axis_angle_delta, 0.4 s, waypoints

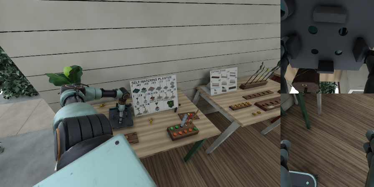R 305 -245 955, 78 7 -63, 17 -98 11, 126, tips 0 -75 146, 12 74 147, -12 74 147. L 289 617 926, -22 10 -97, -40 -92 -1, 122, tips 0 70 146, 12 -69 147, -12 -69 147. Base. Head 53 39. Camera 101 70 1608, 46 63 -63, 80 -59 0

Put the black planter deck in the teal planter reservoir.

right position: 0.0 0.0 0.0; thumb: 0.0 0.0 0.0; index: 0.0 0.0 0.0; middle: 0.0 0.0 0.0
left position: 2.3 4.7 0.7; rotation: 0.49 0.44 -0.75 0.5; gripper: 10.7; thumb: 0.0 -2.6 0.4; index: 0.0 2.0 0.4; middle: 0.0 2.1 0.4
base: 0.0 0.0 0.0
